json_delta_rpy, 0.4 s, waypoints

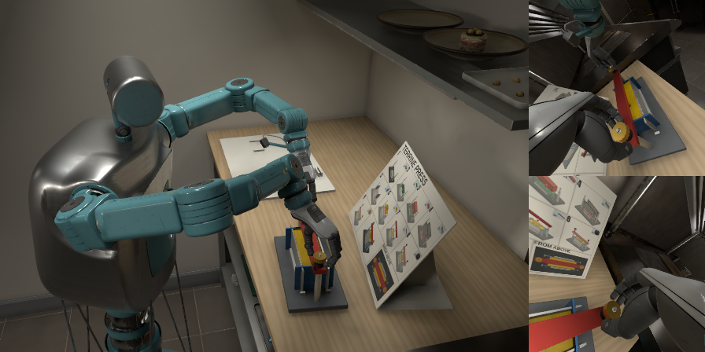R 565 -111 159, 0 0 -100, 81 -58 0, 36, tips 14 21 124, 24 72 125, 6 72 125. L 508 136 156, 0 2 -100, -50 87 2, 35, tips 15 -22 124, 24 -72 125, 6 -72 125. Base. Camera 545 -1025 893, -11 86 -50, 99 12 0

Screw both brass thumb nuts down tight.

{"right": {"position": {"x": -0.3, "y": 0.2, "z": 0.1}, "rotation": {"roll": 0.3, "pitch": -0.1, "yaw": 43.6}, "thumb": {"thumb_x": 0.8, "thumb_y": 0.1, "thumb_z": 0.0}, "index": {"index_x": -0.1, "index_y": 0.1, "index_z": 0.0}, "middle": {"middle_x": 0.0, "middle_y": 0.2, "middle_z": 0.0}}, "left": {"position": {"x": -0.4, "y": -1.1, "z": -0.3}, "rotation": {"roll": -0.7, "pitch": -0.6, "yaw": 43.7}, "thumb": {"thumb_x": 0.2, "thumb_y": -0.2, "thumb_z": 0.0}, "index": {"index_x": 0.0, "index_y": -0.3, "index_z": 0.0}, "middle": {"middle_x": 0.0, "middle_y": -0.2, "middle_z": -0.1}}}
